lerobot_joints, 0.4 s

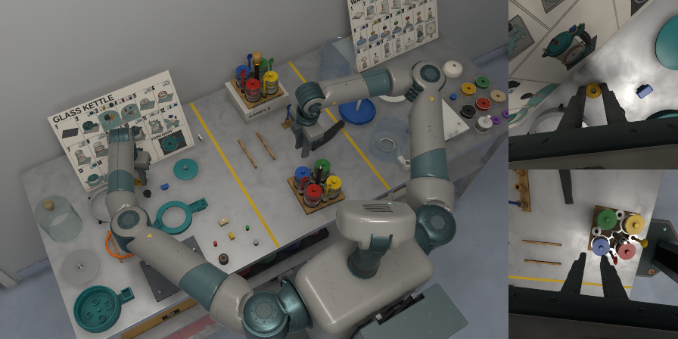R joints 102 38 -90 117 -78 92 -9, 521 -154 977, -1 1 -100, -100 4 1, 28. L joints 84 30 -92 49 -91 82 -14, 784 346 793, 0 0 -100, -55 -83 0, 31. Torso joints 630. Base. Camera -161 395 2291, 45 -25 -86, -48 -88 0
{"right_j1.pos": 102.0, "right_j2.pos": 38.3, "right_j3.pos": -90.3, "right_j4.pos": 116.5, "right_j5.pos": -78.1, "right_j6.pos": 91.6, "right_j7.pos": -9.2, "right_grip.pos": 22, "left_j1.pos": 83.5, "left_j2.pos": 30.0, "left_j3.pos": -92.0, "left_j4.pos": 49.0, "left_j5.pos": -90.7, "left_j6.pos": 82.3, "left_j7.pos": -14.3, "left_grip.pos": 24, "t1.pos": 630.0, "forward.pos": 0.0, "left.pos": 0.0, "turn_left.pos": 0.0}

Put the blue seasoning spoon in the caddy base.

{"right_j1.pos": 99.0, "right_j2.pos": 37.2, "right_j3.pos": -91.3, "right_j4.pos": 97.0, "right_j5.pos": -82.4, "right_j6.pos": 92.9, "right_j7.pos": -28.8, "right_grip.pos": 18, "left_j1.pos": 87.3, "left_j2.pos": 31.6, "left_j3.pos": -91.6, "left_j4.pos": 54.1, "left_j5.pos": -90.0, "left_j6.pos": 86.2, "left_j7.pos": -11.5, "left_grip.pos": 17, "t1.pos": 629.4, "forward.pos": 0.0, "left.pos": -0.1, "turn_left.pos": 0.0}
